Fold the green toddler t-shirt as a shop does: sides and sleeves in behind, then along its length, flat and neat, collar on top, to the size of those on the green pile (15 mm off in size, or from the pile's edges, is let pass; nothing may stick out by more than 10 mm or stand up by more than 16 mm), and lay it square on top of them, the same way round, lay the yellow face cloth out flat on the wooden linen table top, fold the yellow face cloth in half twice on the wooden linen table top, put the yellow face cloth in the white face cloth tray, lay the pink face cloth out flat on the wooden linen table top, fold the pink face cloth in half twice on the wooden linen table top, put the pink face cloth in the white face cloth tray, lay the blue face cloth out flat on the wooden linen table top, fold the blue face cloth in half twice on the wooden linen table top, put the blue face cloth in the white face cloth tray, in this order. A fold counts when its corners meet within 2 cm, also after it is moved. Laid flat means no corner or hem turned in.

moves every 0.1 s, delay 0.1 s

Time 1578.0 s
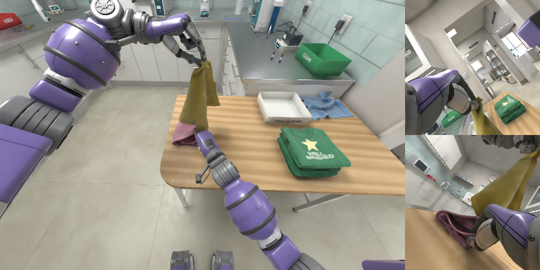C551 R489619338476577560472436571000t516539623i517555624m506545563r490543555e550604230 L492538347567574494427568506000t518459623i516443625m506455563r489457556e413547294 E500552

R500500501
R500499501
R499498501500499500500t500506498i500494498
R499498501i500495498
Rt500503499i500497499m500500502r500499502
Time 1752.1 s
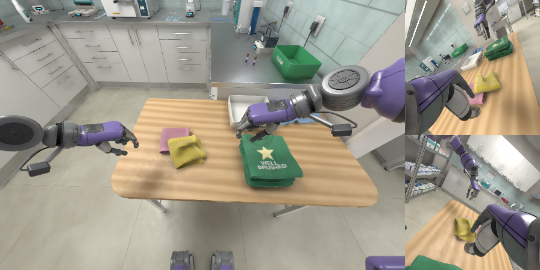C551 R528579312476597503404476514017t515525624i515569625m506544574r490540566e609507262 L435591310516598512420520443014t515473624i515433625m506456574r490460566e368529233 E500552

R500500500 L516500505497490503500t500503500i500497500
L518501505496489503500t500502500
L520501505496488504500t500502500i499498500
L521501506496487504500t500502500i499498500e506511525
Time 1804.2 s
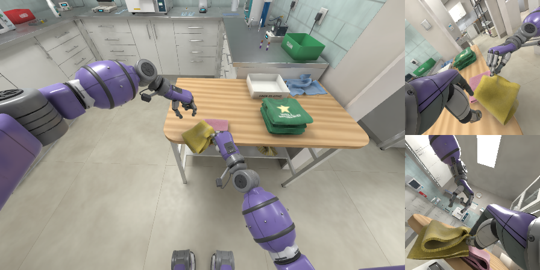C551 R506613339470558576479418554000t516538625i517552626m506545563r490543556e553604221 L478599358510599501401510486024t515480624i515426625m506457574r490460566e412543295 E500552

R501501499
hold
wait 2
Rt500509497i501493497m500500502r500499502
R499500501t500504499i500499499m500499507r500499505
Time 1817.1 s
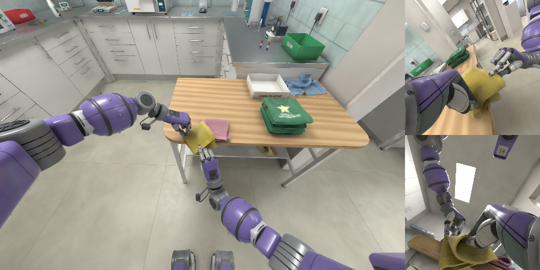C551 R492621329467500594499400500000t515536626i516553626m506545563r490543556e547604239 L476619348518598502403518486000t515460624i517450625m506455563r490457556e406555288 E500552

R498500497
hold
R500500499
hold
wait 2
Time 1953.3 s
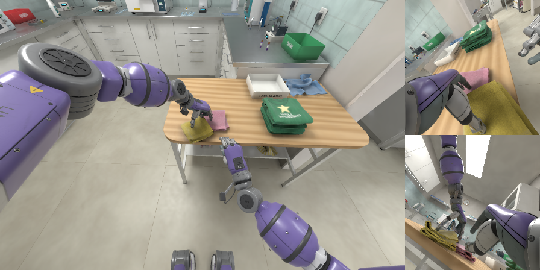C551 R514612329475541588489409539012t515528624i515566625m506543574r490540566e575597222 L494617364500600500412500453060t515504625i515402626m506456574r490459566e435531304 E500552

L500506500e498510499
L500506500
L499505500t501500500
L500503500
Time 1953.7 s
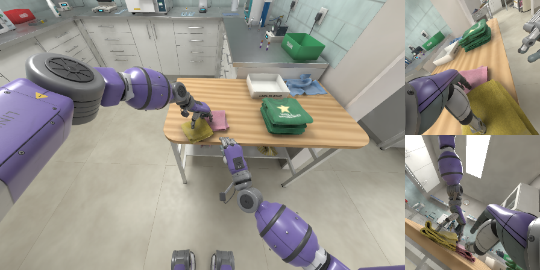C551 R514612329475541588489409539012t515528624i515566625m506543574r490540566e575597222 L494619365500600500412500452060t515504625i515402626m506456574r490459566e435534303 E500552

hold
Lt501501499
hold
L500502498i500501499
L500502495
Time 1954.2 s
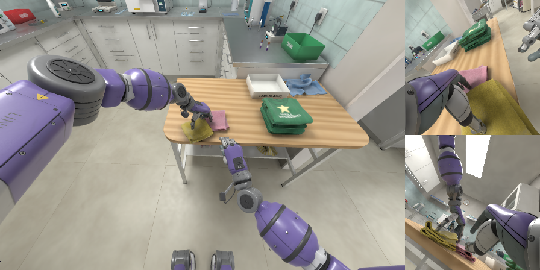C551 R514612329475541588489409539012t515528624i515566625m506543574r490540566e575597222 L494619365500600500412500453060t515504624i515402626m506456574r490459566e434534303 E500552

L500502493
L500502493t501500501
L500502493i501501501
L500502493t501499501
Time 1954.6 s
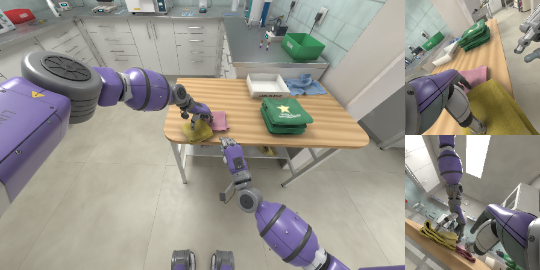C551 R514612329475541588489409539012t515528624i515566625m506543574r490540566e575597222 L494620363500600500412500453060t515505624i514402624m506456574r490459566e434533303 E500552

L500502493
L499502493
L499502493
L500502493t502500500i501502501
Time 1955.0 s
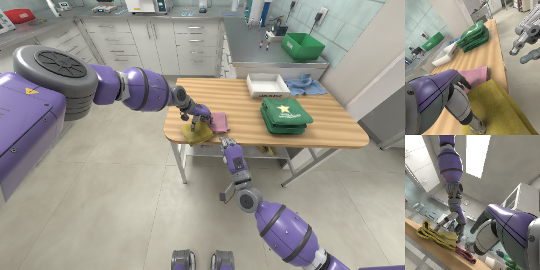C551 R514612329475541588489409539012t515528624i515566625m506543574r490540566e575597222 L494619360500600500412500452060t514504625i515402625m506456574r490459566e432531303 E500552

L500503493
L500503493
L500502492
L500502492
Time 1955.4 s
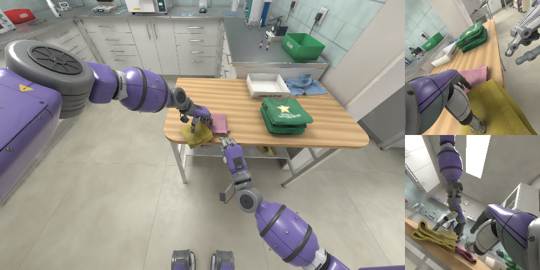C551 R514612329475541588489409539012t515528624i515566625m506543574r490540566e575597222 L494620358500600500412500452060t514503625i515402625m506456574r490459566e432529303 E500552

L500503492
L499503493500500499500
L499503493t503501499i501502500
L499501493
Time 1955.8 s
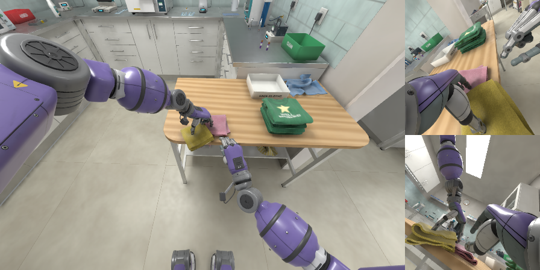C551 R514612329475541588489409539012t515528624i515566625m506543574r490540566e575597222 L494620356501600501412501452059t514503625i515402626m506456574r490459566e430527303 E500552

L500495495
L500488497t502500500
L500484499
L499482500t499500501i499500500
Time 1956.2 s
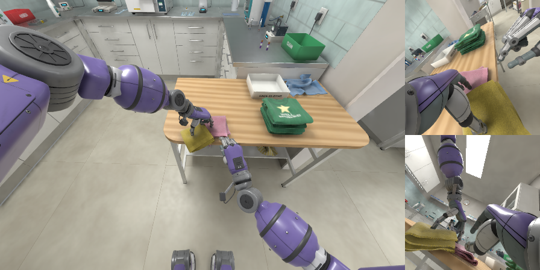C551 R514612329475541588489409539012t515528624i515566625m506543574r490540566e575597222 L494617354501600501412501453060t517504624i516404625m506456574r490459566e430524303 E500552

L497481498i499499500
L495480496t498499500
L494480495t499499500i500499500
L494481496
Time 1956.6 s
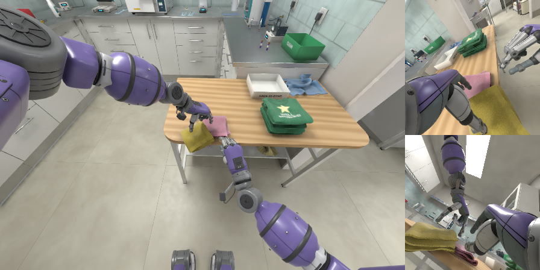C551 R514612329475541588489409539012t515528624i515566625m506543574r490540566e575597222 L493610353501600501412501453060t516504624i515403625m506456574r490459566e428518302 E500552

L496488497
L499496499
hold
hold
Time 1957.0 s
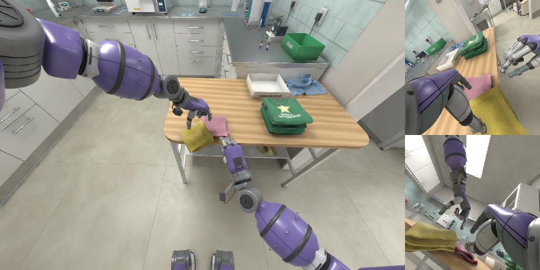C551 R514612329475541588489409539012t515528624i515566625m506543574r490540566e575597222 L491605352501600501412501452060t515504624i515402625m506456574r490459566e426513301 E500552

L503510502
L505519504500501501500
L507525505
L506522505
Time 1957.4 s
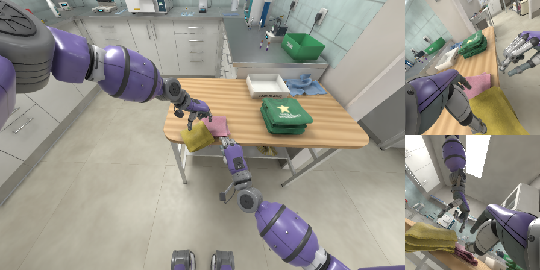C551 R514612329475541588489409539012t515528624i515566625m506543574r490540566e575597222 L493610353500600500412500453060t515504624i515402625m506456574r490459566e429518302 E500552

L503517502
R500500500 L501511501
L500506501
L500507500
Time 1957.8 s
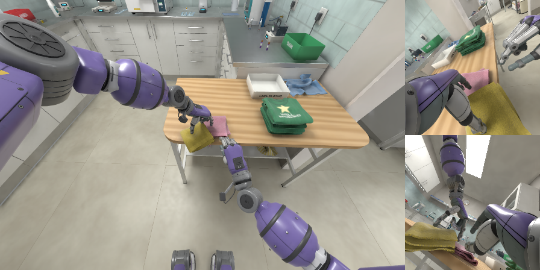C551 R514612329475541588489409539012t515528624i515566625m506543574r490540566e575597222 L494616354500600500412500453060t515504624i515402625m506456574r490459566e430523303 E500552

L500506500
L500507500
L500507500
L500507499
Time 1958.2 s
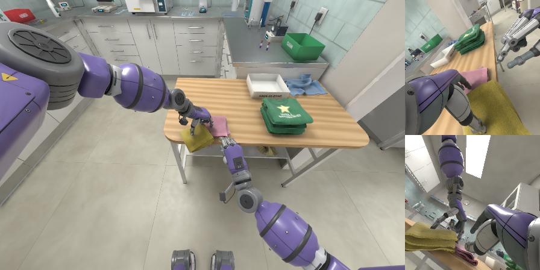C551 R514612329475541588489409539012t515528624i515566625m506543574r490540566e575597222 L494618354500600500412500453060t515504624i515402625m506456574r490459566e431525303 E500552

L500504498
L500502496
L500502495
L500502494
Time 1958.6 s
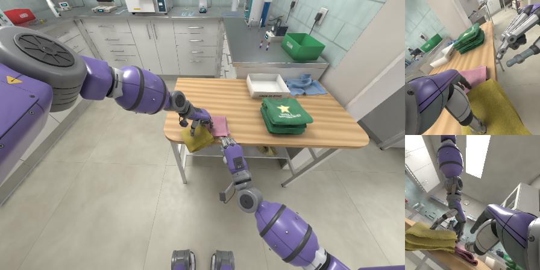C551 R514612329475541588489409539012t515528624i515566625m506543574r490540566e575597222 L494619353500600501412501453060t514504624i515402625m506456574r490459566e431525303 E500552

L500502494
L499502493
L499502493i501501500
L499501494
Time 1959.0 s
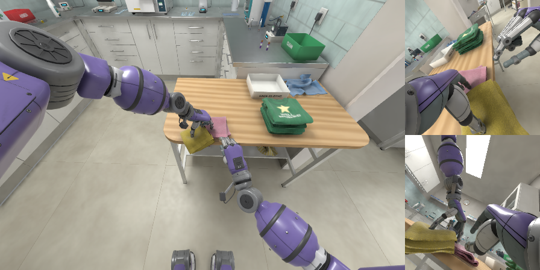C551 R514612329475541588489409539012t515528624i515566625m506543574r490540566e575597222 L494619352500600501412501453060t514504624i515402625m506456574r490459566e431524303 E500552

L500495496i501502500
L500488498i500502501
L500483499
L499481499
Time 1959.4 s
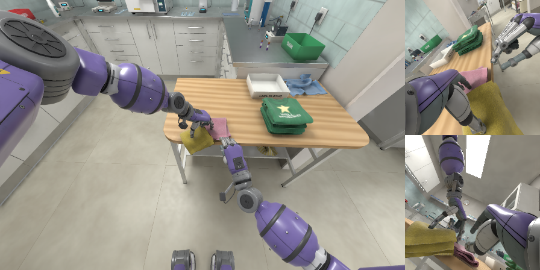C551 R514612329475541588489409539012t515528624i515566625m506543574r490540566e575597222 L494617350500600501412501453059t515504624i515403625m506456574r490459566e430521303 E500552

L497480498i500499500
L494480496
L491480494
L492482494
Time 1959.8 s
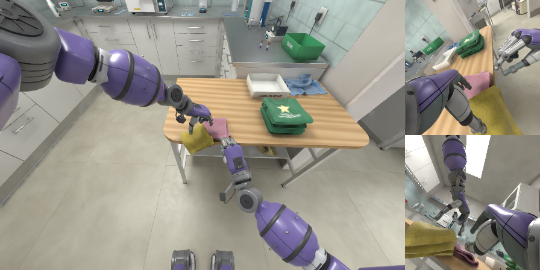C551 R514612329475541588489409539012t515528624i515566625m506543574r490540566e575597222 L493609349500600501412501453060t515504624i515403626m506456574r490459566e428514302 E500552

L495488496
hold
hold
hold
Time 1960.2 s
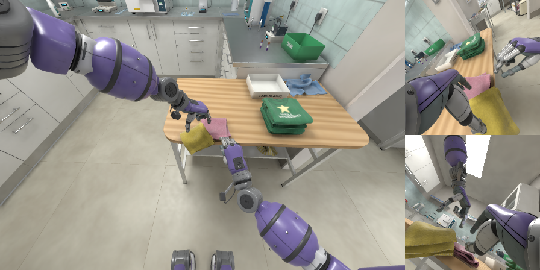C551 R514612329475541588489409539012t515528624i515566625m506543574r490540566e575597222 L490604347500600501412501453060t515504624i515402626m506456574r490459566e426509300 E500552

R501500500 L499498498501499499500i500501500
R502500500 L497497496502497497500
R502499501499499500500 L496496495503496495500t500495501i500503501
R502499501 L496496494504495495500t500499500i500501500
